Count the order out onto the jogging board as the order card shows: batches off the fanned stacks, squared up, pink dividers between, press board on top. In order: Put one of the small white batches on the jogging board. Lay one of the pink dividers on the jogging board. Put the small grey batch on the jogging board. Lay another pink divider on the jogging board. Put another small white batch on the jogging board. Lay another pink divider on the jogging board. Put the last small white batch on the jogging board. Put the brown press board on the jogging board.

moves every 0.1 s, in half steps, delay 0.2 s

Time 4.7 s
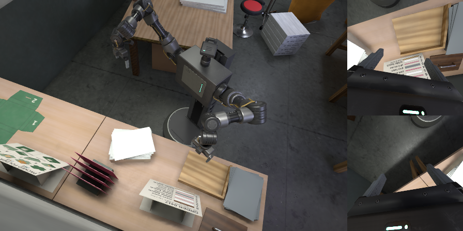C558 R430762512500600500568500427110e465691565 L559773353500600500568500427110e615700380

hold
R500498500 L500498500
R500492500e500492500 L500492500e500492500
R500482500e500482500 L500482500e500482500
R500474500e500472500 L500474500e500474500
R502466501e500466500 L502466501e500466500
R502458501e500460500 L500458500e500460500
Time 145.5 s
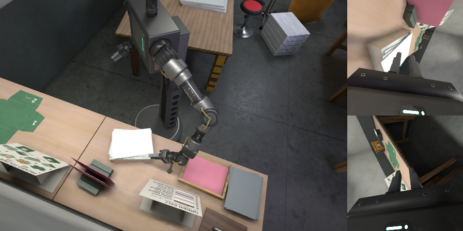C558 R401797554421550464546587521022e486745632 L488811361412542521459409509022e564725385

L521496519496538492500
L523496522494538492500
L523496522494538492500
L523496522495536490500
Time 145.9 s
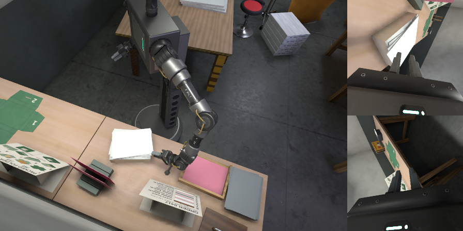C558 R401797554421550464546586521022e486745632 L493810365424548544459412525022e557718375

L521496521495534490500
L521496521494532492500
L514496515495526494500
L510498507497516495500
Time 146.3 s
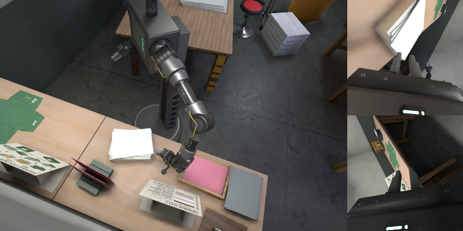C558 R401797554421550464546586521022e486745632 L497810370439554559462416538022e549712368

L505498504499508497500
hold
hold
hold
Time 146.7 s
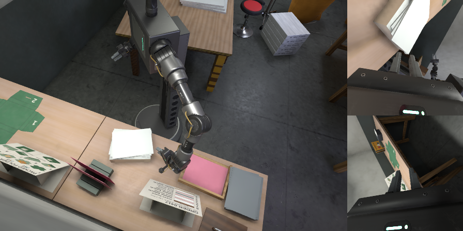C558 R401797554421550464546586521022e486745632 L499809371445556562463417542022e546710366

L499510502501500503500
L497522503506500506500
L494540506512500510500
L489554507517498514500
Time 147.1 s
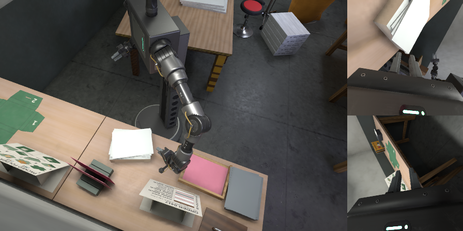C558 R401797554421550464546586521022e486745632 L499811371444554563464416540022e545713366

L487562507518498516500
L487564507518500516500
L490550505513500512500
L491534508510502507500
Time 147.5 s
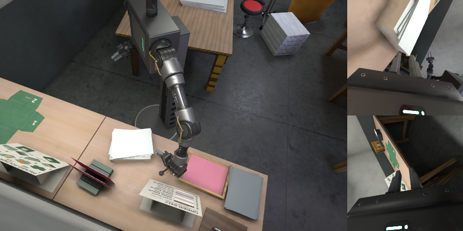C558 R401797554421550464546586521022e486745632 L497823372438540568473408529022e532734370

L487518509505500504500
L476512511
L474506509
L479502508
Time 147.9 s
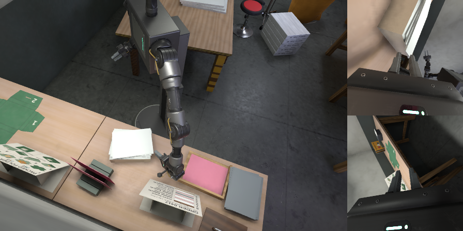C558 R401797554421550464546586521022e486745632 L494828373437534570477406525022e525743374

L489496503
L495492503
L500486500
L500480500
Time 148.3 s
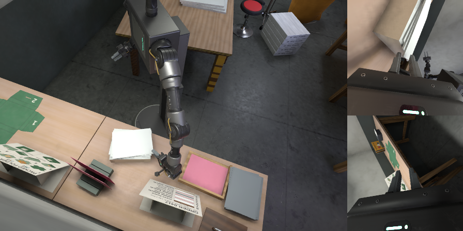C558 R401797554421550464546586521022e486745632 L491827374437534570477406525022e525742373

L500478500
L497484503
L490490505
L482496509
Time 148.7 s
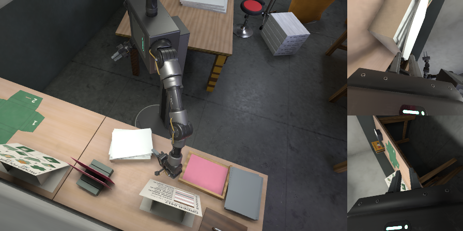C558 R401797554421550464546587521022e486745632 L491824375437534570477406525022e529737371

L481500509
L483502507
L488502505
L495500503
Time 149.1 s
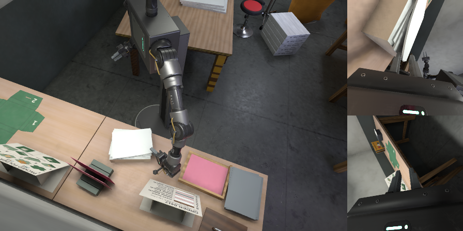C558 R401797554421550464546586521022e486745632 L487823376437534570477406525022e529736371

hold
L502500501500500500478
hold
L500500500
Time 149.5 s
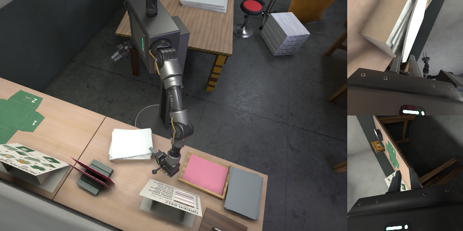C558 R401797554421550464546586521022e486745632 L487823376437534570477406525018e529736371

hold
hold
hold
L499494502499500497500
L497486501497500491500
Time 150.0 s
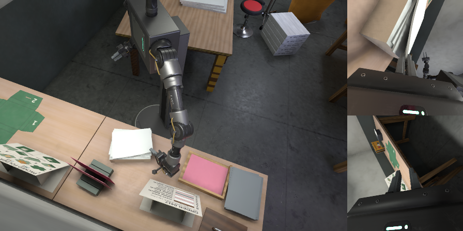C558 R401797554421550464546586521022e486745632 L487823376437534570477406525004e529737371

L497472501495500484500
L496462501493500477500
L493448502492500470500
L489436503491500468500e549416484
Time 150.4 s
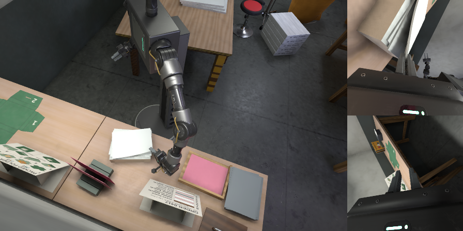C558 R401797554421550464546586521022e486745632 L486819377441543569468410528004e535728368

L482426505492498470500e541410483
L479420508496498474500
L472416510498496479500
L467414513501496482500
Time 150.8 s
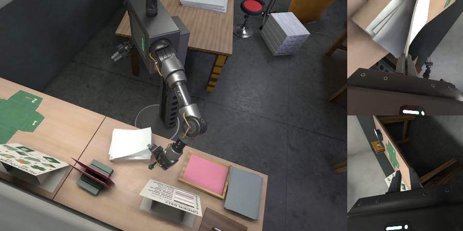C558 R402797554421550464546587521022e486745632 L482803378452558565448421532004e543710364

L461414517503496484500
L454414519502496488500
L449414522502496492500
L447412523502496492500
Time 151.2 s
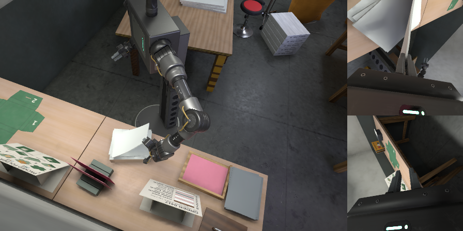C558 R401797554421550464546587521022e486745632 L475788381456563564440426531004e537688359

L447412521502496494500
L445410523502498494500
L445412523
L445414523501498496500
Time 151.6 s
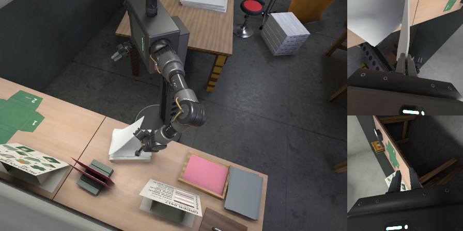C558 R401797554421550464546587521022e486745632 L464770386457564564436429529004e531671358

L445416523
L445416523
L449420516503498503500
L454424500503494505500
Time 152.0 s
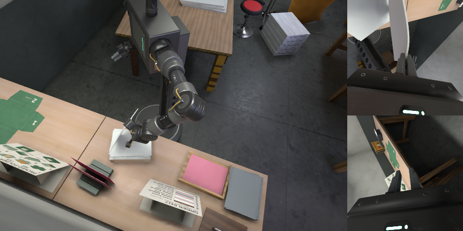C558 R401797554421550464546586521022e486745632 L453753390458565564435430528004e529661360

L463428476505490512500
L473436452506484514500
L484444445506480514500
L488450450505480512500
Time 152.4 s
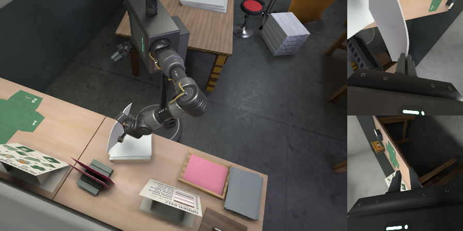C558 R401797554421550464546586521022e486745632 L445739387450560562437425522004e532657362

L495462469502486507500
L498472485501490503500
L499484497
hold
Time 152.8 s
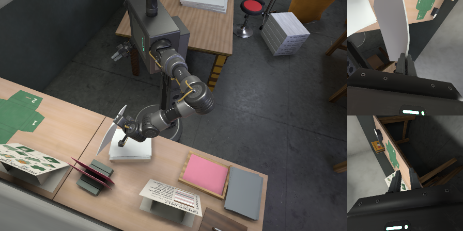C558 R401797554421550464546586521022e486745632 L444731379441557557439422514004e538655365

hold
hold
hold
hold
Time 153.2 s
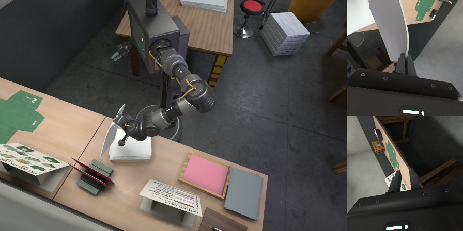C558 R401797554421550464546586521022e486745632 L444731379441557557439422514004e538655365

hold
L500498500502498501500 B500500501
B500500507
B500500517
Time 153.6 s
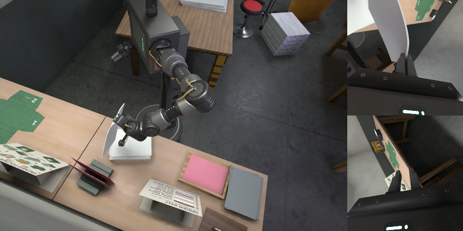C558 R401797554421550464546586521022e486745632 L444730379440557557439422514004e538655365

L500500500501500503500 B500500530
L502500501 B500500542
R501500498 L504498499 B499500553
B499500562
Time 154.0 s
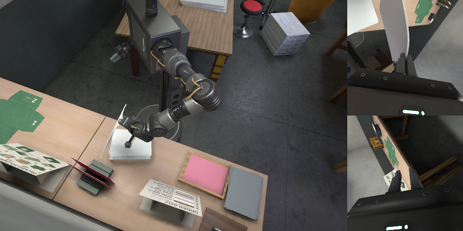C558 R399797547424550458544586524022e478745631 L454731376436556553438422509004e549655369

B499500569
B499500576
L502500501 B498500580
B498500583
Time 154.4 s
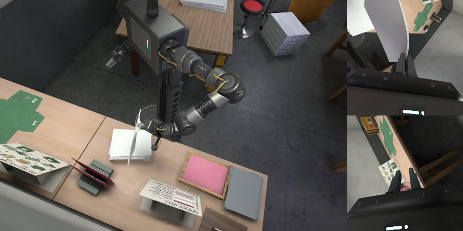C558 R394797528434550445539586532022e456746626 L482730371427556539438422497004e576655382

R500498500 B498500583
B498500582
B498500580
B499500575
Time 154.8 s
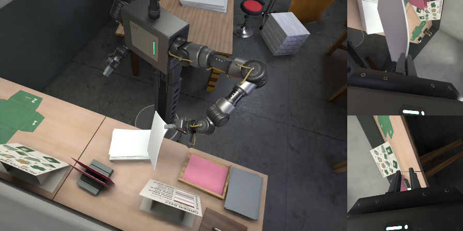C558 R394797505448550431530586540022e431746614 L516731372420556521440421483004e605655405

L497498501 B499500568
B498500559
B498500550
L498498499 B498501540
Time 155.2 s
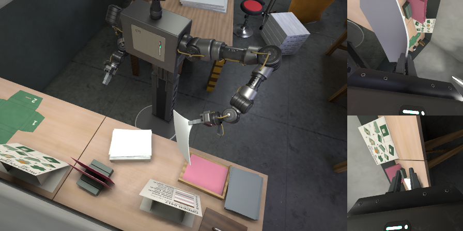C558 R398797486463550422522586545022e413746600 L543731379417556505445422471004e624655429

R499500502 B499501528
R499502502 L496500499 B499501514
R497502501 L494500498
hold
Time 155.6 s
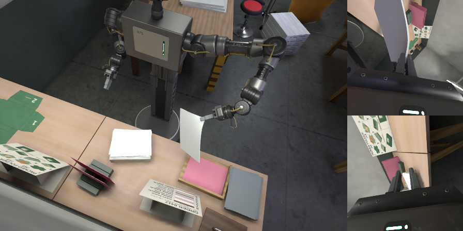C558 R401797478470550419518587547022e406746593 L555730385417556498448421467004e631655441

R497500501
hold
hold
hold
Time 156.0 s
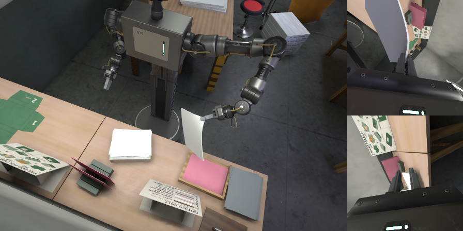C558 R401797478470550419518586547022e406745593 L554731384417556498448422467004e631655441

hold
B500500500
hold
hold
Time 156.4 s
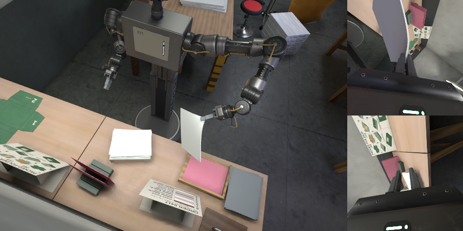C558 R401797478470550419518586547022e406745593 L554731384417556498448422467004e631655441

hold
hold
hold
hold
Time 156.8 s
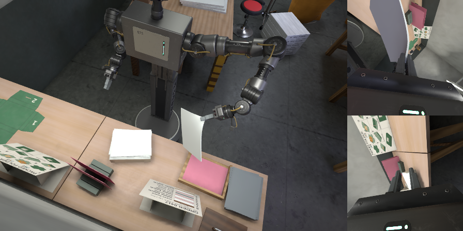C558 R401797478470550419518586547022e406745593 L555731384417556498448422467004e631655441

hold
hold
hold
hold
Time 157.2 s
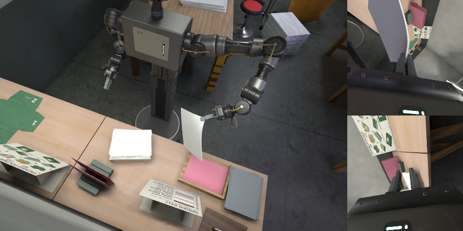C558 R401797478470550419518586547022e406745593 L554731384417556498448422467004e631655441

hold
hold
hold
hold
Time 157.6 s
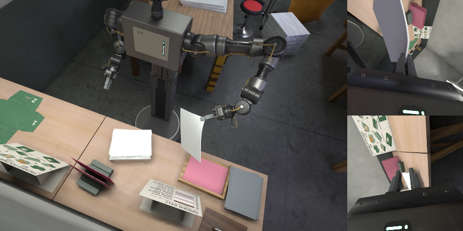C558 R401797478470550419518586547022e406745593 L554731384417556498448422467004e631655441

hold
hold
hold
hold
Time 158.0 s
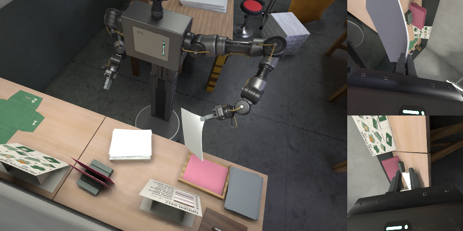C558 R401797478470550419518586547022e406745593 L554731384417556498448422467004e631655441

hold
hold
hold
hold
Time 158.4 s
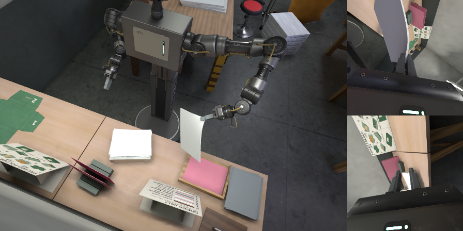C558 R401797478470550419518586547022e406745593 L554731384417556498448422467004e631655441

hold
hold
hold
hold
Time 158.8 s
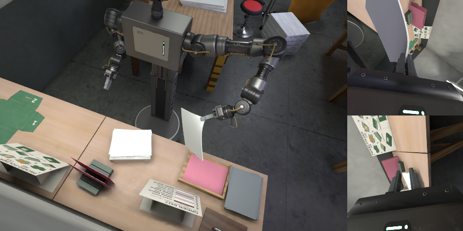C558 R401797478470550419518586547022e406745593 L554731384417556498448422467004e631655441

hold
hold
hold
hold
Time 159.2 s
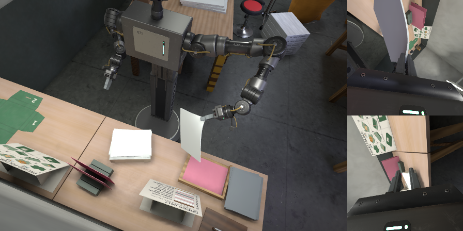C558 R401797478470550419518586547022e406745593 L554731384417556498448422467004e631655441

hold
hold
hold
hold
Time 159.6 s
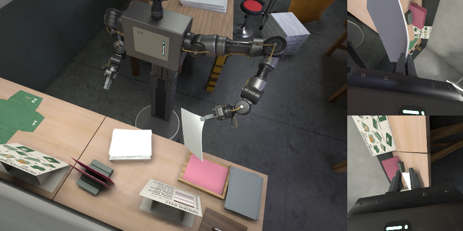C558 R401797478470550419518586547022e406745593 L554731384417556498448422467004e631655441

hold
hold
hold
hold
